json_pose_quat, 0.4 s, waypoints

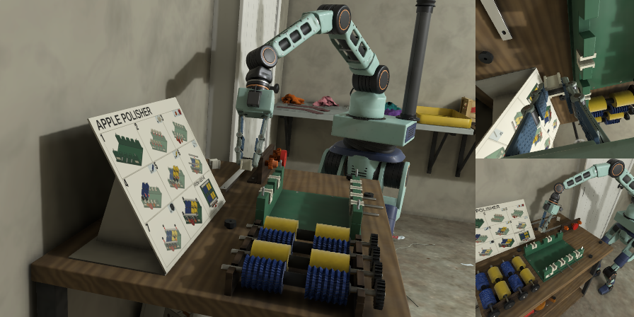R 766 -105 122, 42 15 -89, -34 94 0, 28. Base. Camera 1805 445 400, -85 -47 -23, -50 86 7
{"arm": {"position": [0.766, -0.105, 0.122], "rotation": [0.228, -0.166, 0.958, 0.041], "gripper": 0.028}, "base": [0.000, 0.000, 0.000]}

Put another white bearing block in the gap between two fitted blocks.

{"arm": {"position": [0.792, -0.023, 0.118], "rotation": [0.233, -0.147, 0.961, 0.034], "gripper": 0.020}}
